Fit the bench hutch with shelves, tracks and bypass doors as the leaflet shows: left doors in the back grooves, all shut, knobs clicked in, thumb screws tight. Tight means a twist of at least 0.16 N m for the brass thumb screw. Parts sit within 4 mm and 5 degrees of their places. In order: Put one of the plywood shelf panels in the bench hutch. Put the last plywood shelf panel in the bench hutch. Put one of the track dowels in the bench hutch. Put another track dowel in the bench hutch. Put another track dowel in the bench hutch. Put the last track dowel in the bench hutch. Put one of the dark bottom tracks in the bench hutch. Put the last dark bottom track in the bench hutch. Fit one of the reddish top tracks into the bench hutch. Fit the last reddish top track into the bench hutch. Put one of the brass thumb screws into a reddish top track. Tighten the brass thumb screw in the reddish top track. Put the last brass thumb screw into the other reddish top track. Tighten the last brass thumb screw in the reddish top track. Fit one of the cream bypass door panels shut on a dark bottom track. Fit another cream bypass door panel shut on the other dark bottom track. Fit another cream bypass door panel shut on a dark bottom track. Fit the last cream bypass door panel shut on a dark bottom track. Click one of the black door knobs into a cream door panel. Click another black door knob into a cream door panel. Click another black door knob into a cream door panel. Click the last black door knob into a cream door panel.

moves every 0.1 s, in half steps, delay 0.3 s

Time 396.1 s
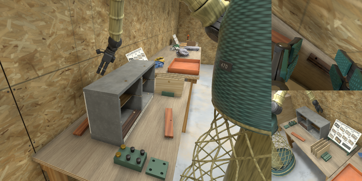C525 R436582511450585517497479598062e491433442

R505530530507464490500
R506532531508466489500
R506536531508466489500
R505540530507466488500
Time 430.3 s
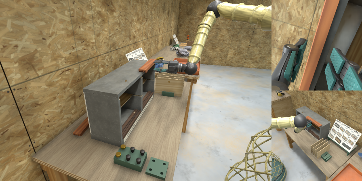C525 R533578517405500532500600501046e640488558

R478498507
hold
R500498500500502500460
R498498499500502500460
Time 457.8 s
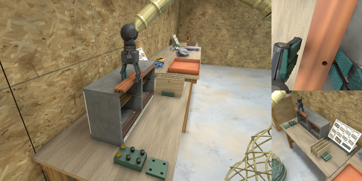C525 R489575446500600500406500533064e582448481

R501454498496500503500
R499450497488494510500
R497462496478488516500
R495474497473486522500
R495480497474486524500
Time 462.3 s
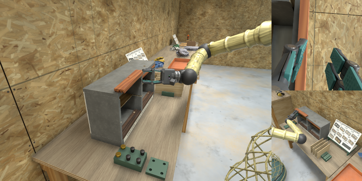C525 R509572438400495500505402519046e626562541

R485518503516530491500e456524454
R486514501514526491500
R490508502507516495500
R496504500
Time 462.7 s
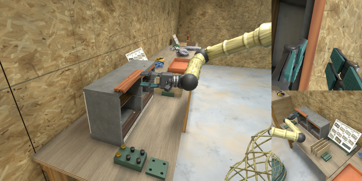C525 R507577440403499524502400505046e617568532

hold
hold
hold
hold
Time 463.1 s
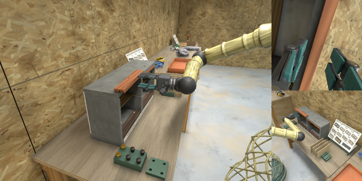C525 R505578440406501533499400500046e615570528

R482500504502500501500
R465500511
R457500513
R462500512
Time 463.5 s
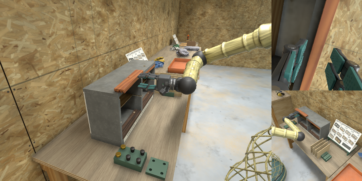C525 R505578440406501533499400500046e614569528

R477500508
hold
hold
R501498498500500500460
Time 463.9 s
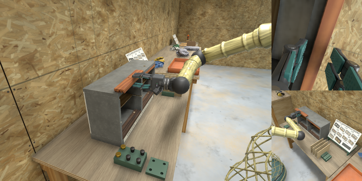C525 R496578443406500533499400499046e612568527

R500500500500500500460
R500500500500500500460
R500498500500500500468
hold
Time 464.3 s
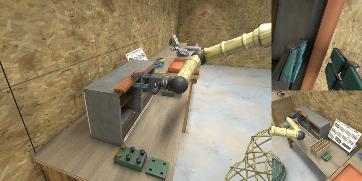C525 R496578443406500533499400499041e612568527

hold
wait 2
R513494493500502500500
R527490487
R543494482500504500500
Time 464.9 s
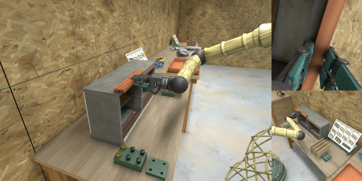C525 R496578443406501533499400499022e612568528

R550502479500506500500
R535526485500506500500
R513548493
R501554498
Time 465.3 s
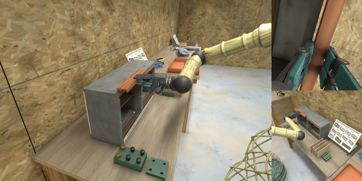C525 R503577441406501535499400500022e613569527

R498544499
R500524500
hold
hold
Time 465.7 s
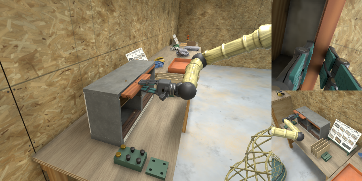C525 R506587439407501537499400499022e614574525

hold
R496498498500506500500
R495498497500510500500
R489498499
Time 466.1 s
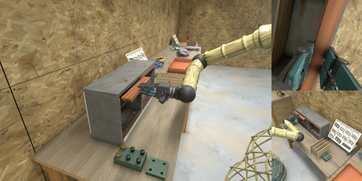C525 R506589439407501537498400500022e614574525

R486498504
R487498502
R493500496
R493500496502498501500
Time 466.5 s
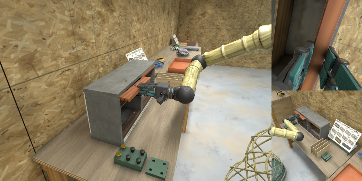C525 R504588439409501541498400500022e612575522

R491500500502496501500
R489500503500494500500
R488500505500494500500
R484498505e504500505
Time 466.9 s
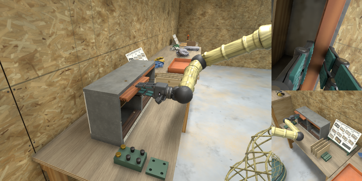C525 R502588440408501540499400499022e612574523

R481498506
R479500505
R481500506500500500500
R489500503
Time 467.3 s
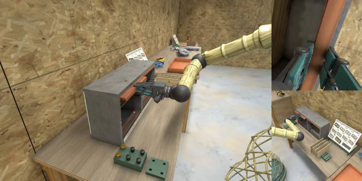C525 R499588442407501537499400500022e612574524

hold
hold
hold
hold
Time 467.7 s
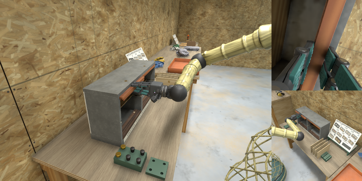C525 R496589443407501537499400500022e612573524

R499500497500500500512
hold
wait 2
R510500498
R525500491
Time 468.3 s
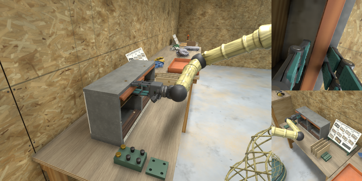C525 R496589442407501537499400500034e612573524

R529510488
R519528490
R501534498
R483520507
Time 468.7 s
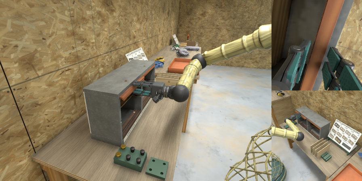C525 R500589441407501537499400500034e613574524

R474504511
R474498511
R478498507
R489498503
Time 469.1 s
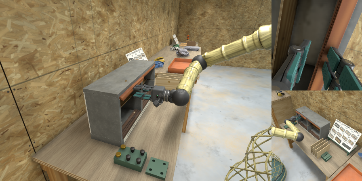C525 R498594442407501537499400500034e613575523

hold
hold
R518500491
R539504482501498498500
R541526474500486496500
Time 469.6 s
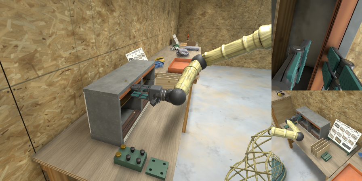C525 R496594443407501537499400500034e612575523

R528546472498474495500
R516562474499468493500
R504568475500464491500
R499568477499460488500e526488527
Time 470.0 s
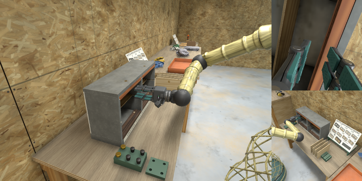C525 R502597439405503531497400500034e616575526

R497560476499460488506
R499556477499462488500
R495552475500462487500
R493548474501462485500
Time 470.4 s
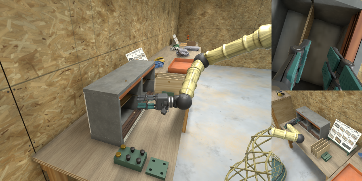C525 R503611434401509505491400499034e621573531

R493542474501462485500
R494540472502462483500
R494536472502462483500
R494532469502462483500
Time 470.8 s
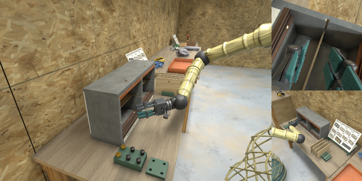C525 R502622429404518479483402494040e621568534

R494528469503462481500
R495526466506464480500
R495522461508464481500e444440486
R497518458508464481500e431426477
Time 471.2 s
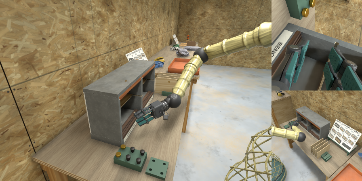C525 R501629422415529455474404487040e617562535

R497514458510466481500e424418469
R500510453515468481500e416408458
R504508450517468480500e411402446
R503502447522470480500
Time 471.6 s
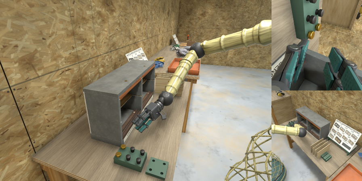C525 R500634414434541437467409475040e604549530

R504498446524474481500
R506492442528478481500
R507492440532480483500
R500488444533484484500e416364363
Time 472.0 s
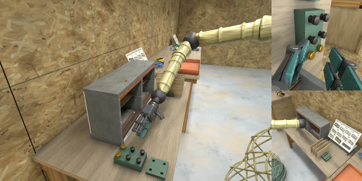C525 R500635404455557431463418456040e586530518

R500488448536486483500e429376352
R495486454537490486500e443380343
R490490459539492487500
R479492462539494487500
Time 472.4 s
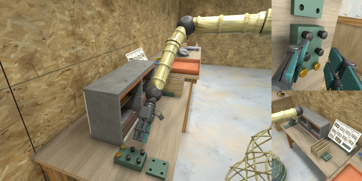C525 R501633392472576441461435435040e569503491

R469496468539494487500
R457500479539494487500
R446506487538494488500
R429514497538494488500
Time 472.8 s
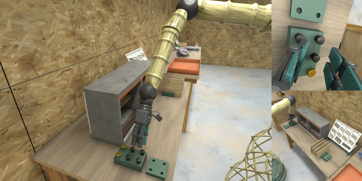C525 R498631384483591462460459418040e562488460

R420518501537494486500
R425518505530496486500e490592438
R442516508521496491500
R467510507511498497500
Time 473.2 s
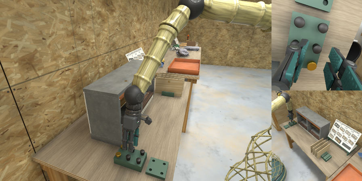C525 R485633383493599488462486409040e559496439

R488504501504500500500
hold
hold
R500500500
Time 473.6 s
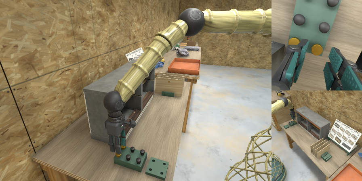C525 R474635384500600500463500407040e559507434

hold
hold
hold
R500512500
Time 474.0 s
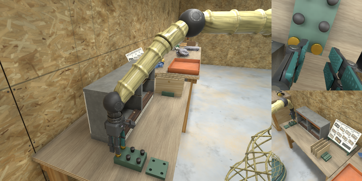C525 R474635383500600501463501407040e559507433

R499526502
R500538500
R498540499
R501538498
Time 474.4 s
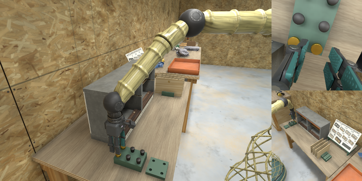C525 R474637383500600501463501407040e559510433

R500530500
R502518501
R500506500
hold
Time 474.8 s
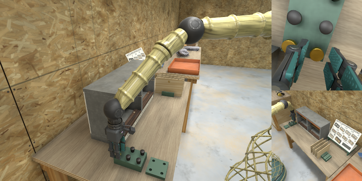C525 R474645383500600501463501407040e559517432

R501500498500500500460
hold
hold
hold
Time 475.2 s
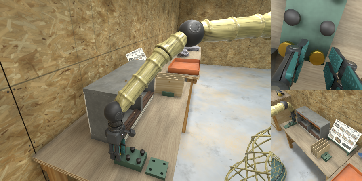C525 R474647383500600501463501407040e559518431

hold
hold
R500476500
R502452501500498500500
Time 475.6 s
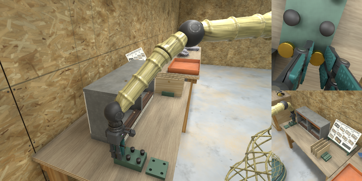C525 R474647383500600501463501407023e559518431

R511426506502490501500
R526416511504480500500e500406521
R534406518506472501500e504392522
R541406521507466499500e512390529
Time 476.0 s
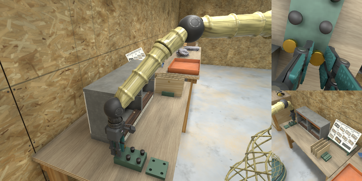C525 R475638384499600501466501406023e558509434

R541404526505464498500e517394536
R540406530505464498500
R543408534504462497500
R542410536504462497500
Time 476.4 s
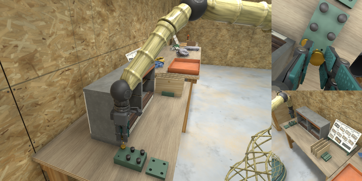C525 R483618388497600505489505401023e561485440

R539410541502464496500
R537414546500464496500
R534414552500462496500e536438573
R528416558500462496500e539444575
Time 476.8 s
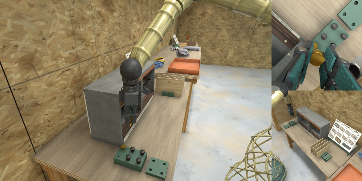C525 R492599396496600507516507402023e567466452

R518418564497464496500e540454582
R507422572497464496500
R490434579497464496500
R473446585499462497500
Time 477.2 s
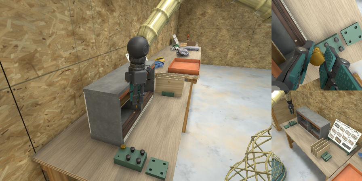C525 R498581408496600505543506410023e575453468

R461462590499462497500
R459474591499464497500
R457482595499466497500
R459488591499466497500
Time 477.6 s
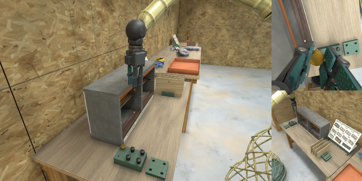C525 R493569426497600502566504425023e581453486

R464492576499470497500
R476496555498478499500
R488496527500490500500
hold
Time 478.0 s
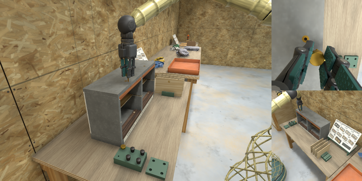C525 R484566445499600500583501444023e583461497

hold
R499500497
hold
hold
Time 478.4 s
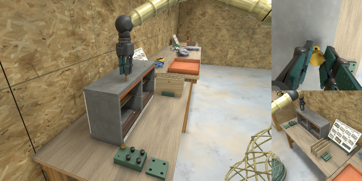C525 R483566449499600500585501447023e583463499

R500506500
R498512499e495502493
R498516499
R499514497
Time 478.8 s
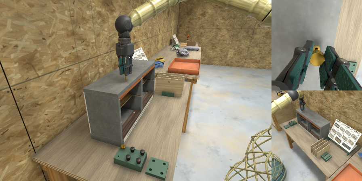C525 R483567449499600500585501447023e583463499

hold
hold
hold
R501508498500498500500
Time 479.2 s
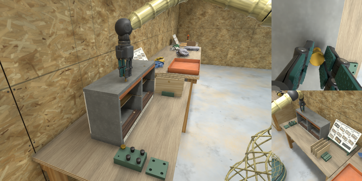C525 R482570449499600500585501447023e582464498

R500518500
R500524500
R500520500500504500500
R501512498500528500500
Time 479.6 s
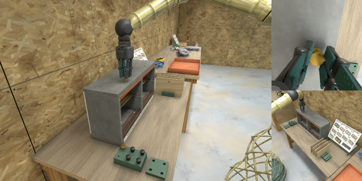C525 R482571449499600500585501448023e582465498

R501504498500556500500
R501502498500578500500
R501502498498590499500e498474474
R501502498498596499500
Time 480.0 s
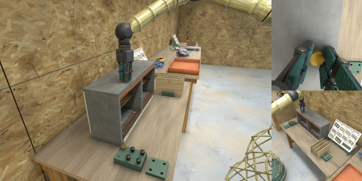C525 R482574449499600500573501431023e581465496

R501502498500596500500
R501502498500596500500
R501502498500596500500e495472461
R501502498501586498500
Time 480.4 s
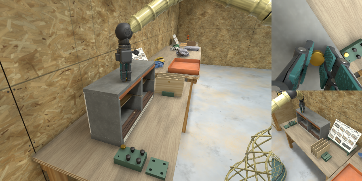C525 R482574449499600500512500401023e580459491

R501502498501570498510
R501502498500540500500
R500502500500514500500
R500498500
